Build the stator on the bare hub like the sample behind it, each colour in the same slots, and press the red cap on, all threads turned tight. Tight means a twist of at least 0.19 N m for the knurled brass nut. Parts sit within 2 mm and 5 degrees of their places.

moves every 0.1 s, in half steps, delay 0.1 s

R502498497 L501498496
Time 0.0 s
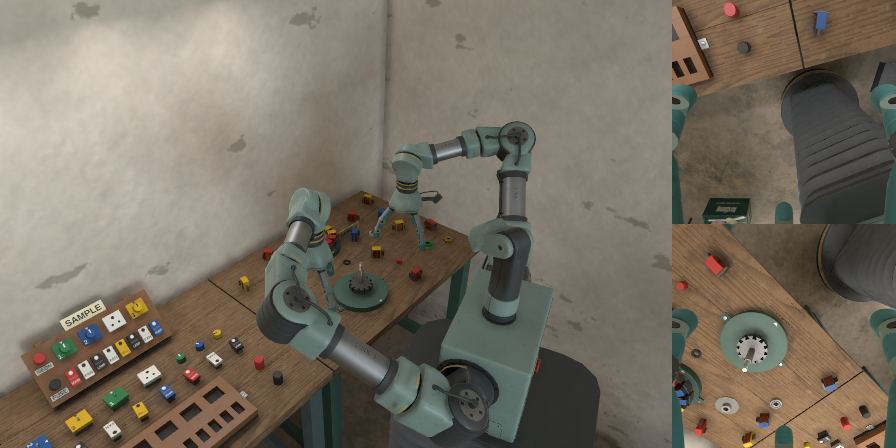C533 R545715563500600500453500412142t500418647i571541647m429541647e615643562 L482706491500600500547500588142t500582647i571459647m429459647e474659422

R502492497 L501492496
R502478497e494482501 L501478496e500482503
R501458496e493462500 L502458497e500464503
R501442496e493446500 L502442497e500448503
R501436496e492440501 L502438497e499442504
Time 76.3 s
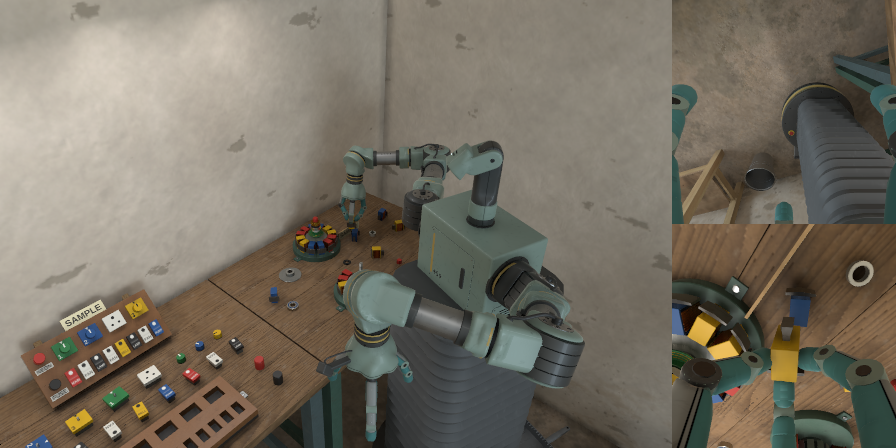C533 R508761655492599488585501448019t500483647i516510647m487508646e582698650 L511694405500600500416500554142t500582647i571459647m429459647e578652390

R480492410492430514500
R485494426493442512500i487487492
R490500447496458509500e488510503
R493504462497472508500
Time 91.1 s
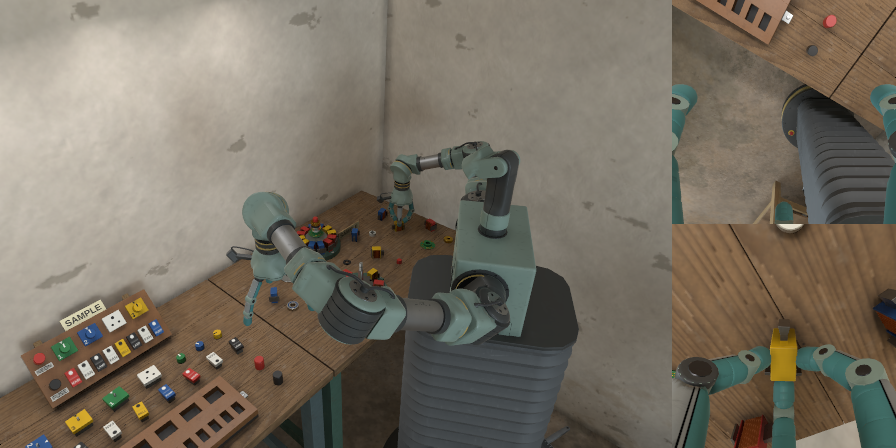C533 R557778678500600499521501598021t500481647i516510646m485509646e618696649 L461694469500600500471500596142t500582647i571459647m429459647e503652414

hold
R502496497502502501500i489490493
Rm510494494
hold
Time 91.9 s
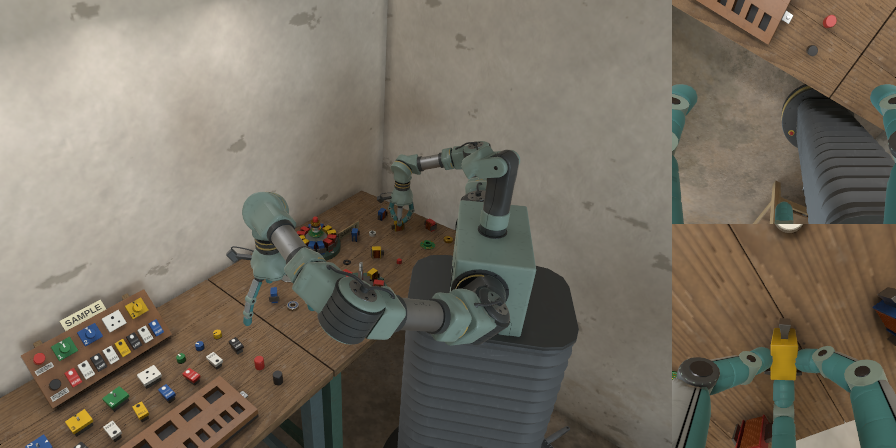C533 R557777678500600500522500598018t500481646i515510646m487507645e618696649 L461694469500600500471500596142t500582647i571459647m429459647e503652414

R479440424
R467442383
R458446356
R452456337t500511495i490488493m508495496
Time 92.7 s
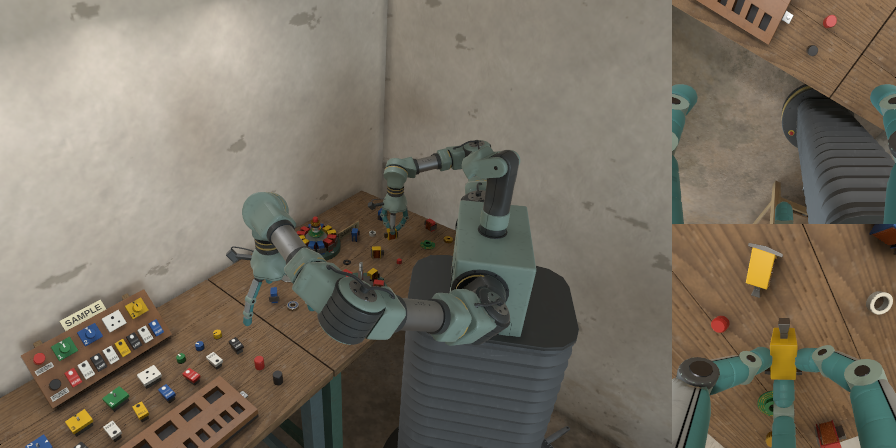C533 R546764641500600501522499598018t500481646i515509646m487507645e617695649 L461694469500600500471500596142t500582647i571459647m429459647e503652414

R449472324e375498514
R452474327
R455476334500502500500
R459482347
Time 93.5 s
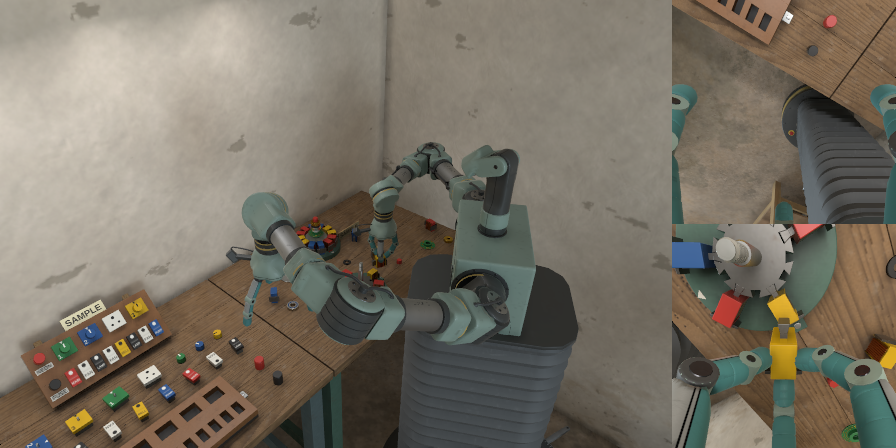C533 R532759594500600501522499597018t500481646i515509646m487507646e578696649 L461694469500600500471500596142t500582647i571459647m429459647e503651414

R491514458
hold
R500508490
Ri490487493m506496497
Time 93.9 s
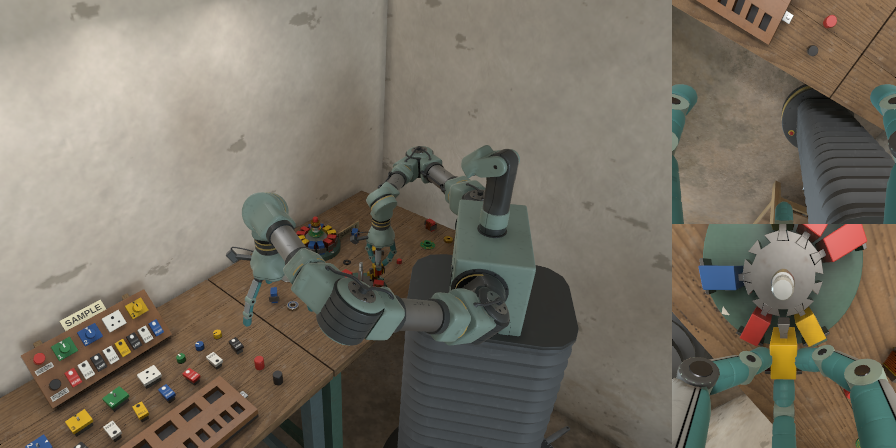C533 R530761587500600500523500597018t500481646i515509646m487507646e568698646 L461694469500600500471500596142t500582647i571459647m429459647e503651414

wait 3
R503496500
hold
R504496501t501512494m505496497
R503496502
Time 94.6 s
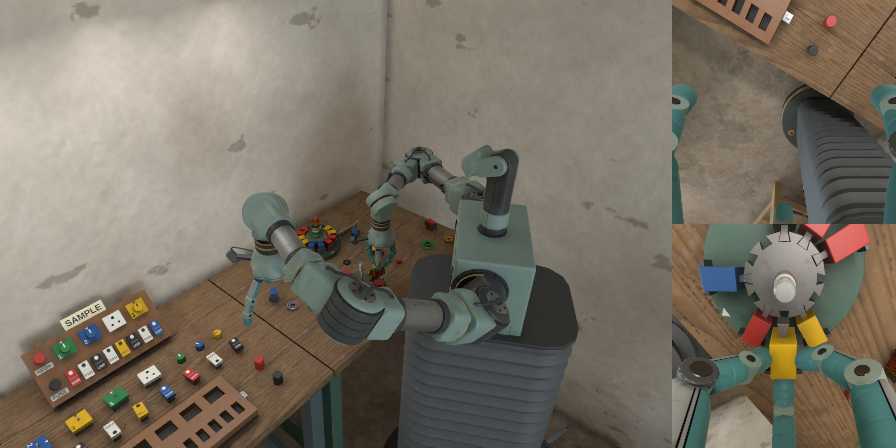C533 R530761587500600500523500597018t500481646i515509646m487507646e568698646 L461694469500600500471500596142t500582647i571459647m429459647e503651414

hold
hold
Rm504496498
hold
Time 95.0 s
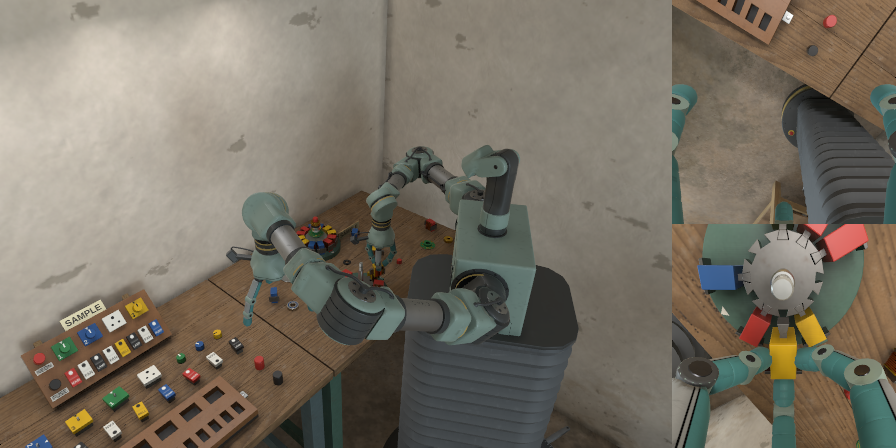C533 R530761588500600500523500597018t500481646i515509646m487507645e568698646 L461694469500600500471500596142t500582647i571459647m429459647e503651414

hold
R504504498
R507512498
R507522498
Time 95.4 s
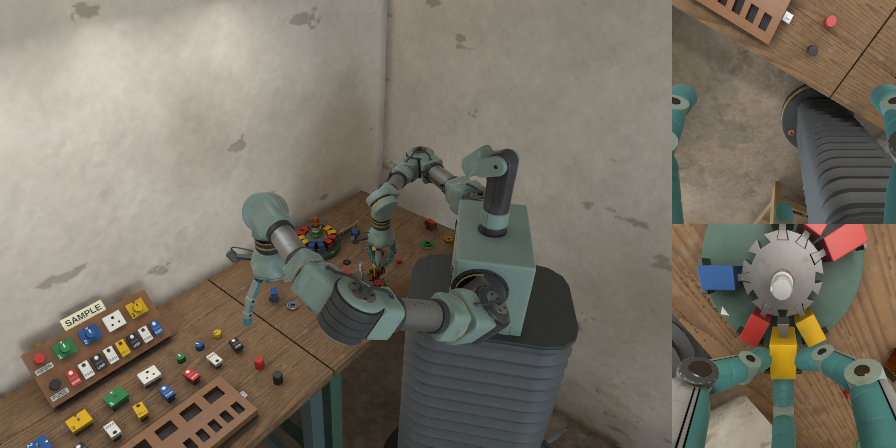C533 R530761588500600500523500597018t500481646i515509646m487507646e568698646 L461694469500600500471500596142t500582647i571459647m429459647e503651414

R506526499
R503524500
R503518500
hold
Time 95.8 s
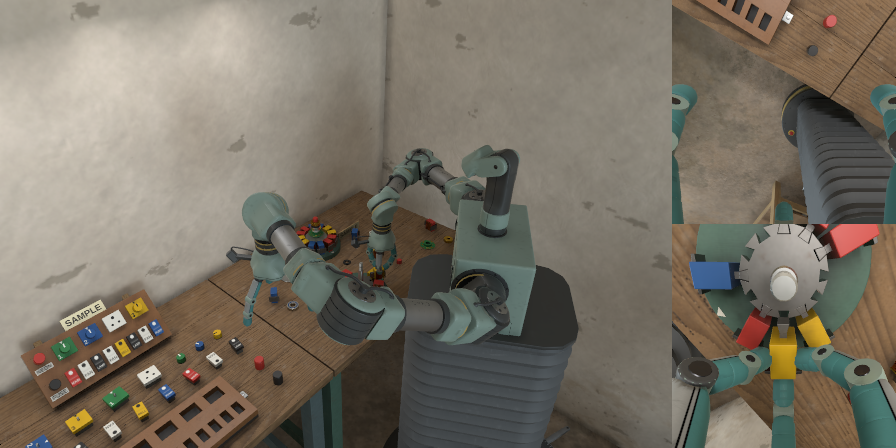C533 R531765588500600500523500597018t500481646i515509646m487507646e569700646 L461694469500600500471500596142t500582647i571459647m429459647e503651414

hold
hold
R501498498
hold
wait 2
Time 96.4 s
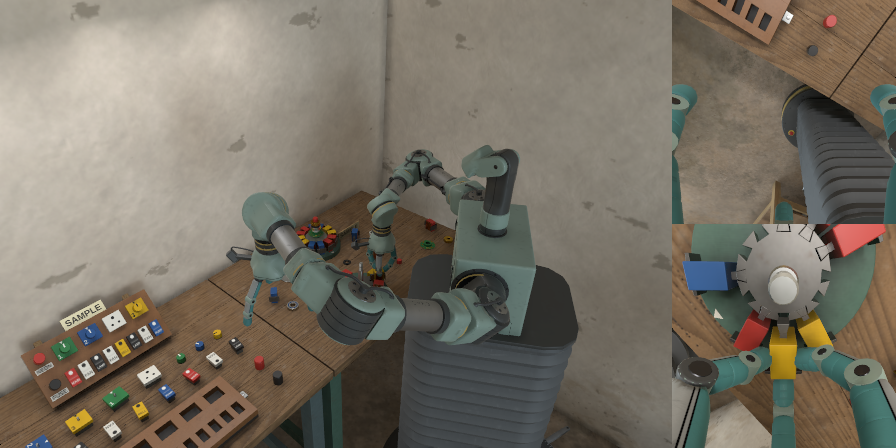C533 R531767588500600500523500597018t500481646i515509646m487507646e569701646 L461694469500600500471500596142t500582647i571459647m429459647e503651414

hold
hold
Rt501512494m503496498
R501498498
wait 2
R501498498
R501502498
R501504498
R503508500
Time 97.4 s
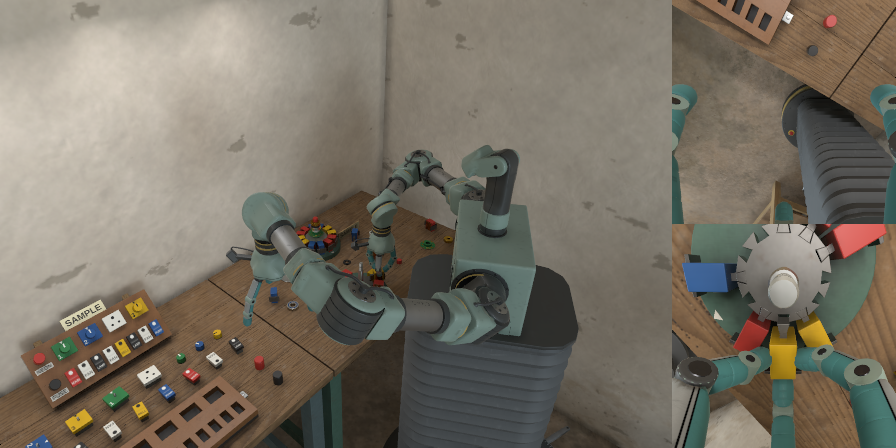C533 R531767588500600500523500597019t500481646i515509646m487507646e568701646 L461694469500600500471500596142t500582647i571459647m429459647e503651414

R503510500
R501512498
R501510498
hold
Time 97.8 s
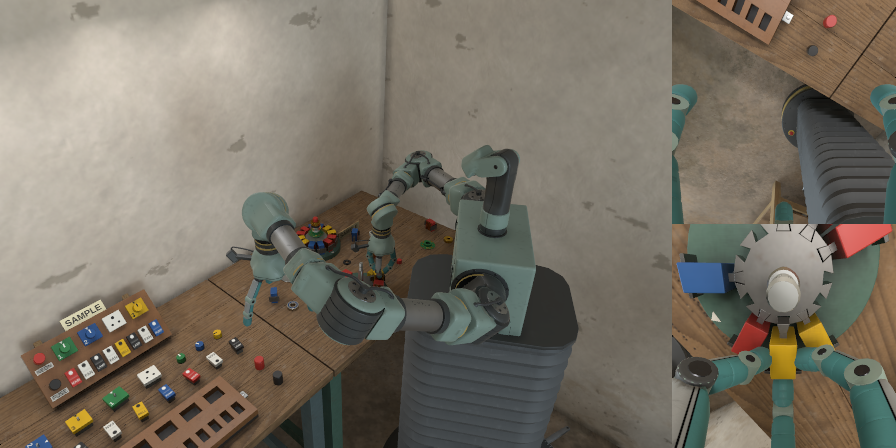C533 R531769588500600500523500597019t500481646i515509646m487507646e568702646 L461694469500600500471500596142t500582647i571459647m429459647e503651414

R501502498
hold
hold
hold
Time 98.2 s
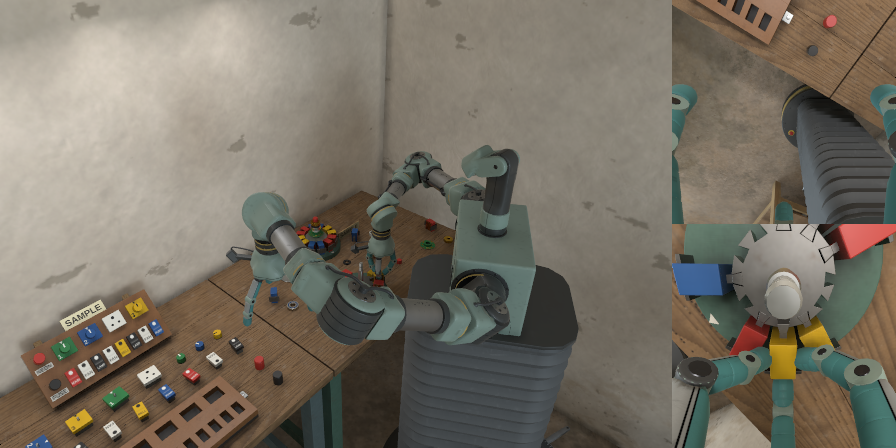C533 R530770588500600500523500597019t500481646i515509646m487507646e568703646 L461694469500600500471500596142t500582647i571459647m429459647e503651414

Rt501509496i491491495m502498499
R501494498t500503499i497497499m501499500
R501490498t500499500i501500500m499500500
R503486500
R503474502t500499500i501500500m499501500
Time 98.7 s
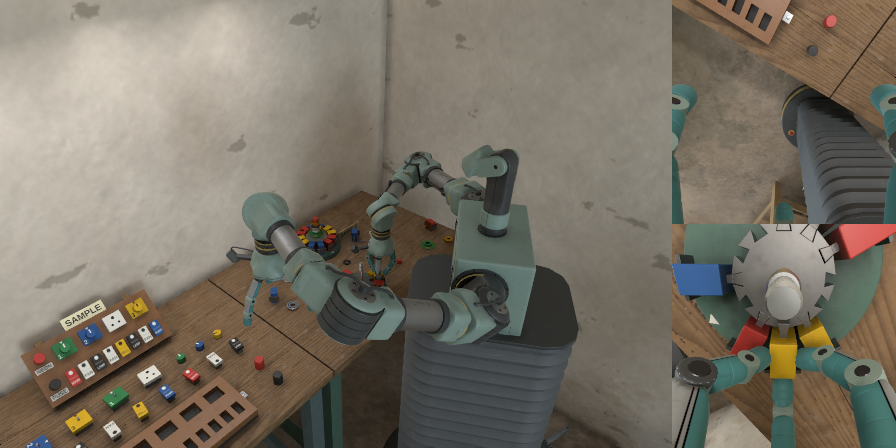C533 R530770588500600500523500597021t500480647i516510647m486507646e568703646 L461694469500600500471500596142t500582647i571459647m429459647e503651414

R508462509500502500500t500497500i503502500m495503500
R522456537500514500500t500494500i507504500m492506500
R543458570500526500500
R564468605500540500500m495504501
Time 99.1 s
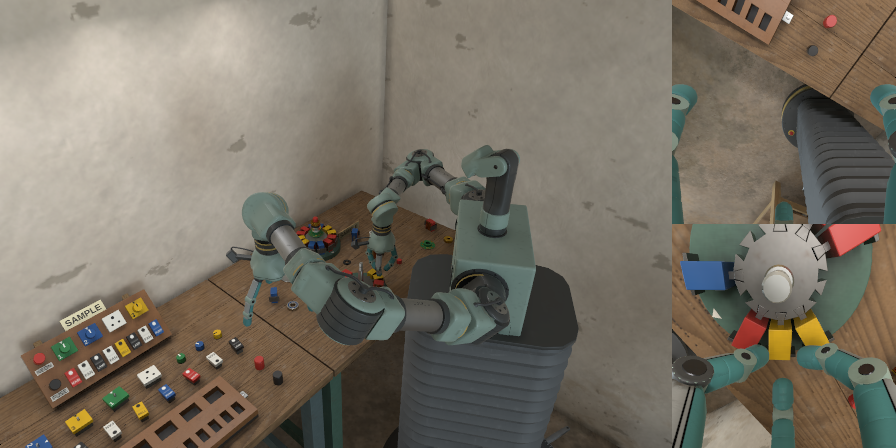C533 R531766589500600500524500597028t500476647i519511647m482510646e570700647 L461694469500600500471500596142t500582647i571459647m429459647e503651414

R580480627500548500500
R589490641500552500500
R594496645500554500500
R595500646500554500500
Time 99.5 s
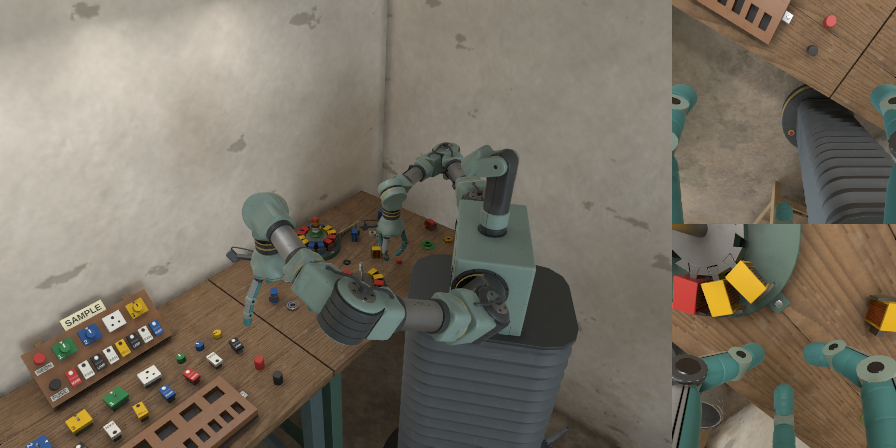C533 R541762606500600500545500589037t500473646i523513646m477513647e595697651 L461694469500600500471500596142t500582647i571459647m429459647e503651414

R597502645502556501500
R598504646503556500500e648486466
R599506644503556500500e629492461
R599508644501556498500e610498460
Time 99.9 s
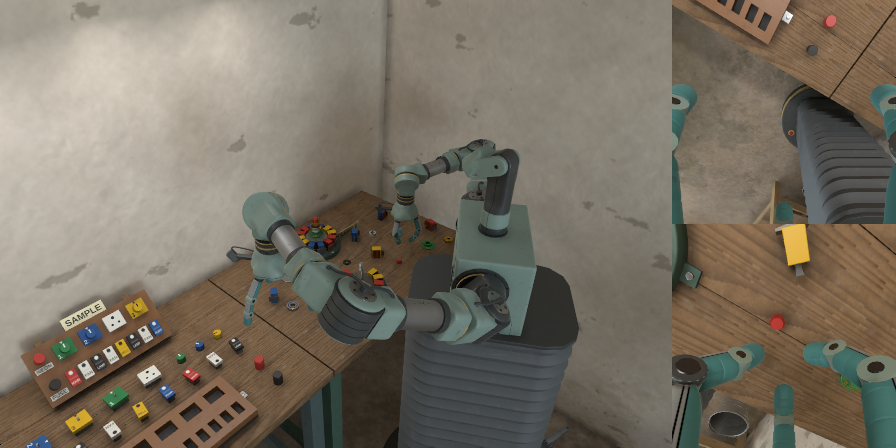C533 R555763629500600500569501573037t500473646i523513646m477513647e623693648 L461694469500600500471500596142t500582647i571459647m429459647e503652414

R601508643500556500500
R599510639500556500500
R598510633500554500500
R591510623503550500500e541500478
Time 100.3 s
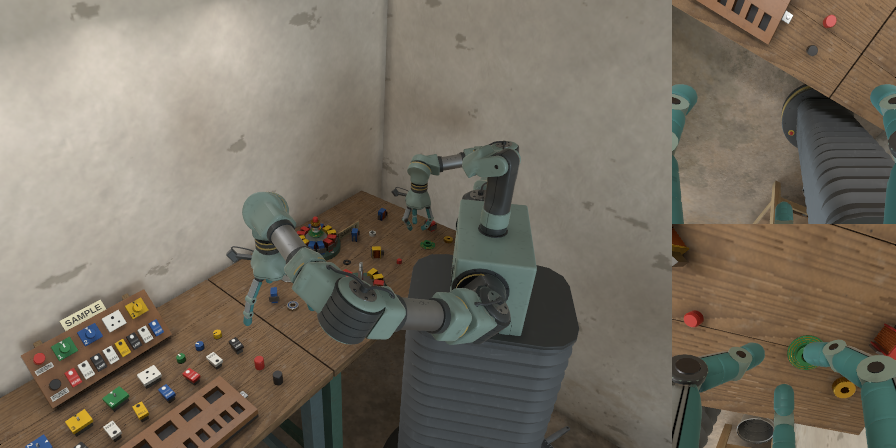C533 R570764651500600499587501549037t500473646i523513646m477513647e639693642 L461694469500600500471500596142t500582647i571459647m429459647e503652414

R581510608503544500500e526502485
R567512590503538500500e516508492
R555512574501530498500
R539514552501522498500
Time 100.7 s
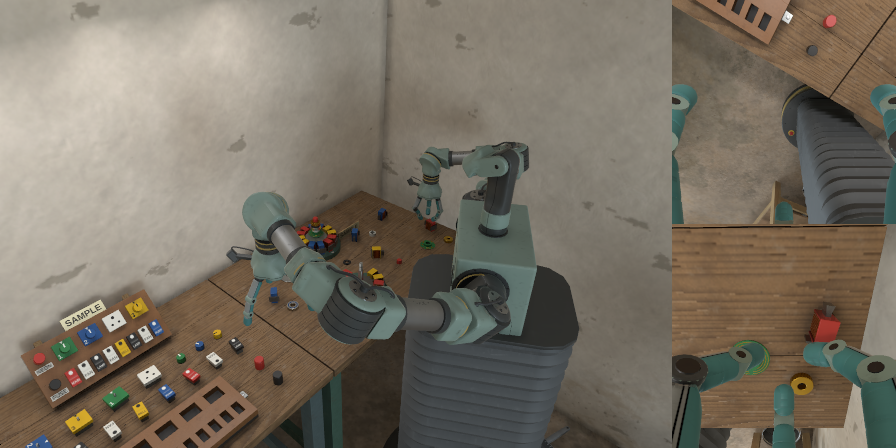C533 R583766669500600500597500526037t500473646i523513646m477513647e645693639 L461694469500600500471500596142t500582647i571459647m429459647e503652414

R526516532500514500500
R514512515
hold
hold
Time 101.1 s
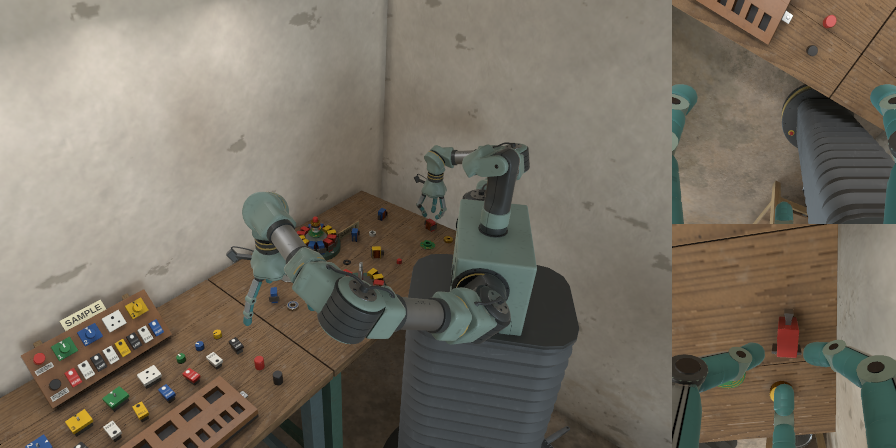C533 R588769676500600499599500516037t500473646i523513646m477513647e645693638 L461694469500600500471500596142t500582647i571459647m429459647e503652414

hold
hold
R501508498503502500500t500502500i498499499m503498499
R504518498503504500500t500505498i493496497m508496497
R504534498500506500500t500501499i498499499m503498499
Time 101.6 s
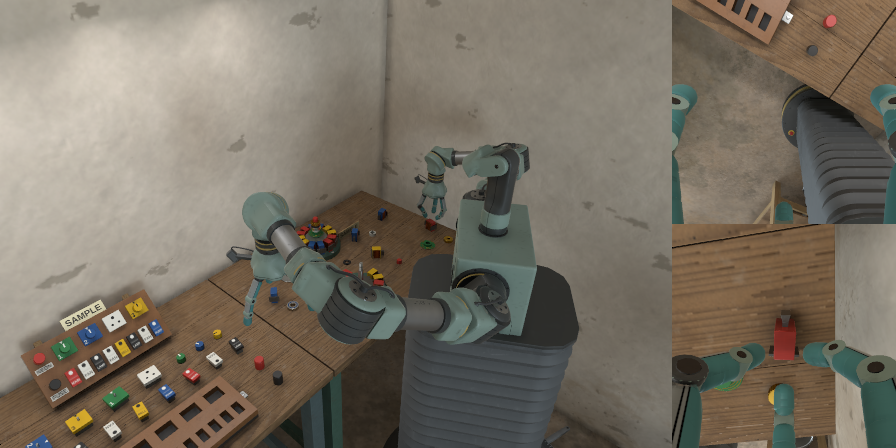C533 R588770677500600500599500515035t500475646i522513646m478512646e645694638 L461694469500600500471500596142t500582647i571459647m429459647e503652414

R504542498500504500500t500504499i494497499m506496498
R501538498t500499501i501501501m499500501
R501530498t500503500i496498499m504498499
R501516498500502500500t500502501i499499502m501500502
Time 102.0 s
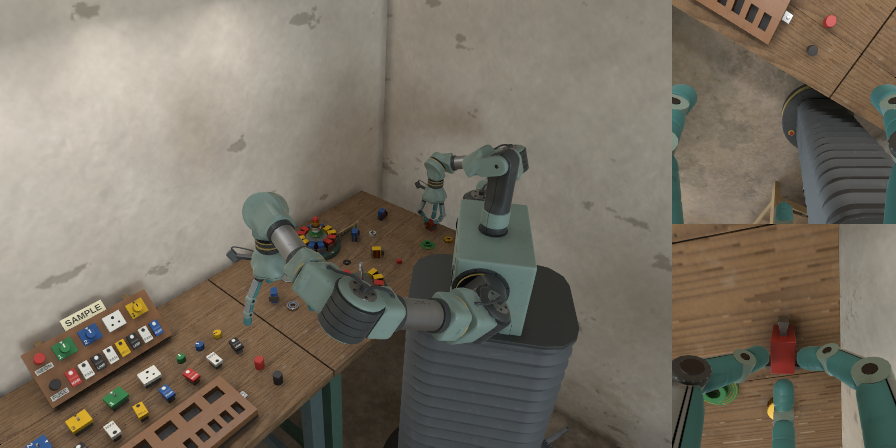C533 R588776677500600500599500513026t500477646i518511645m483510645e644695639 L461694469500600500471500596142t500582647i571459647m429459647e503652414

R502506497500504500500t500503501
R501500498t500498501i498499501m497502501
Ri496497500
Rt500502499i498499499m502499499
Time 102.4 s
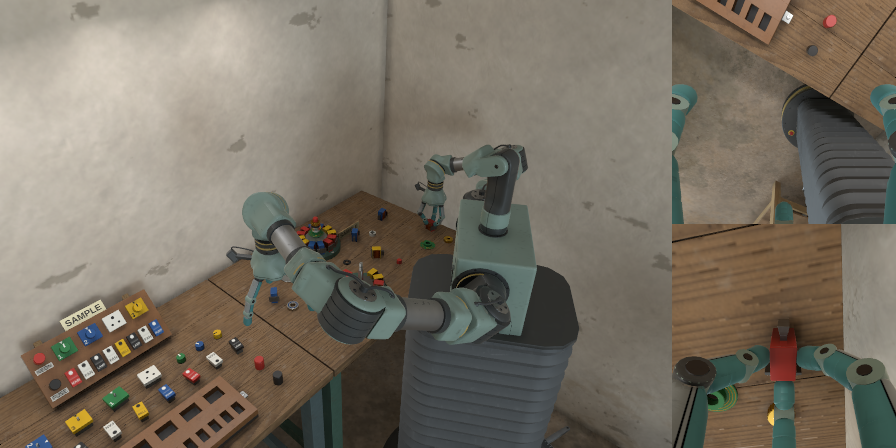C533 R588778677500600500599500512025t500478647i517510647m483510646e643695639 L461694469500600500471500596142t500582647i571459647m429459647e503652414

Rt500507498i495497497m508495497
Rt500508497i493496496m509494496
Rt500506498m506496498
Rt500506498i493494496m506496497
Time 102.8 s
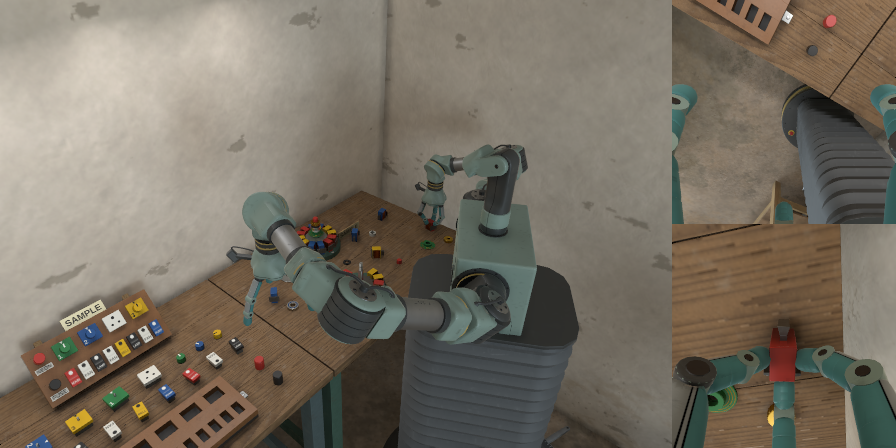C533 R588778677500600500599500512020t500480646i515510646m486508645e643695639 L461694469500600500471500596142t500582647i571459647m429459647e503652414

Rt500507498i492493496m507496497
hold
Rt500507497m507497497
R501488496i491493495m508496496
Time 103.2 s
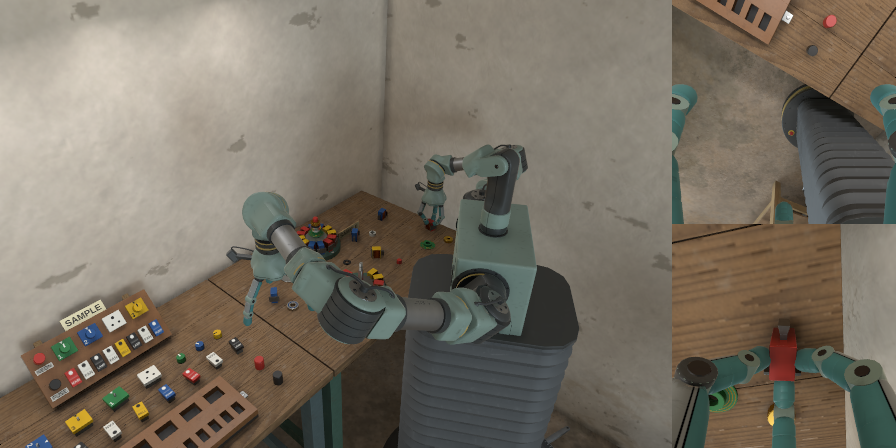C533 R588778677500600500599500512020t500480647i515509646m486508645e643695639 L461694469500600500471500596142t500582647i571459647m429459647e503652414

R498470493t500508497e504498498
R481450478502498501500i491492495e503496500
R455434456502496501500t500508496e498494503
R423428425500494500500i490492494m508496496e480494513
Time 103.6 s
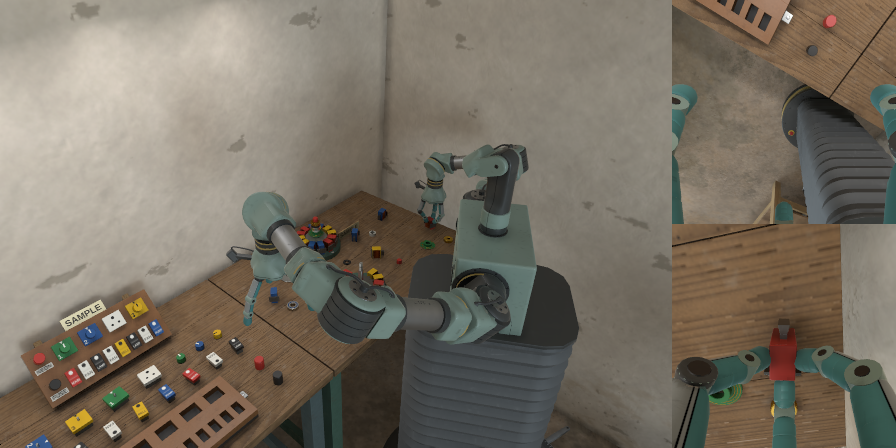C533 R587774676500600500599500512019t500480646i515509646m487508645e644695639 L461694469500600500471500596142t500582647i571459647m429459647e503652414

R398430399500492500500t500510496i489491494m509496496
R384438378500492500500t500510496i488490493m510495495
R379446365500492500500
R381454359500492500500
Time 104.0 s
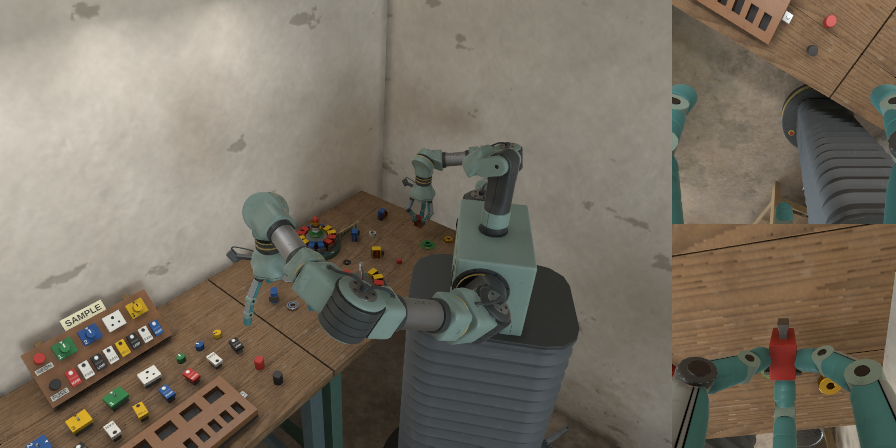C533 R572764661500600500599500516018t500480646i515509646m488508645e640694641 L461694469500600500471500596142t500582647i571459647m429459647e503652414

R384458351500492500500
R389462347500492500500
R393464343
R399468337499494502500
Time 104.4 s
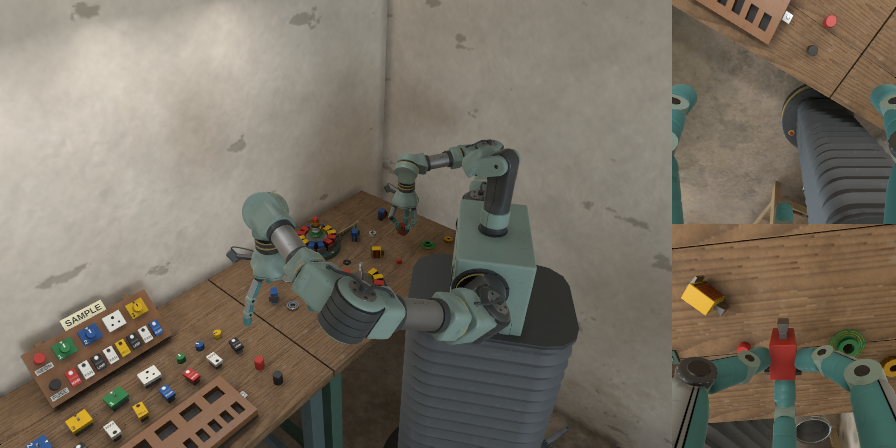C533 R554759639500600501598500520018t500480646i515509646m488508645e626694647 L461694469500600500471500596142t500582647i571459647m429459647e503652414

R406470335499494502500
R413472330497492500500e319498512 Le498502503
R421474326e304494498
R430476323500494500500e293492483
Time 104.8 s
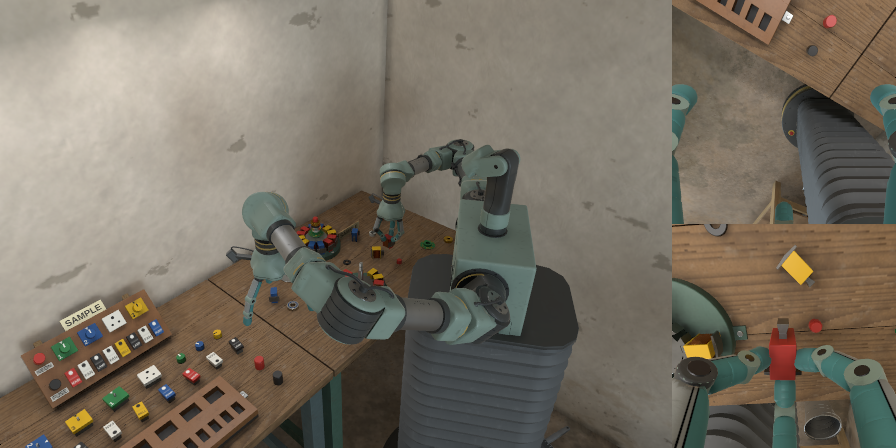C533 R539755614500600500597500524018t500480646i515509646m488508645e602695651 L461694469500600500471500596142t500582647i571459647m429459647e503651414

R439480322500494500500m509496496e289496462
R451488328500494500500e298502446
R463500340499494502500
R475518366500494500500
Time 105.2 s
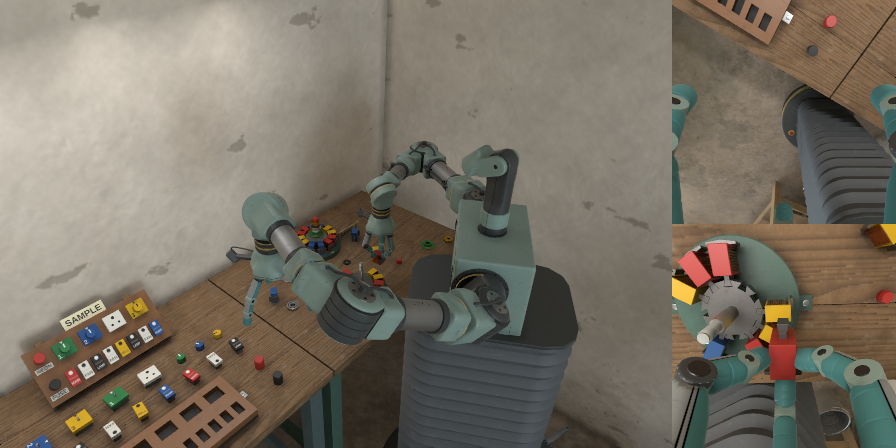C533 R529752587500600501596500527018t500480646i515509646m488508645e571694647 L461694469500600500471500596142t500582647i571459647m429459647e503652414

R486538402t501511495i488490492m508496496
R493548440
R498548469
R500536487
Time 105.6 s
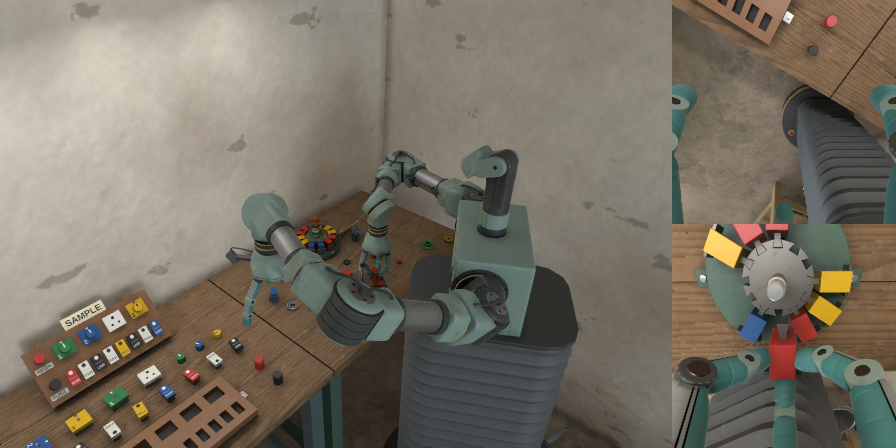C533 R526758572500600501596499529018t500480646i515509646m488508645e550697638 L461694469500600500471500596142t500582647i571459647m429459647e503652414

R502522497
Rt501511495i489490493
hold
R501498498499500502500
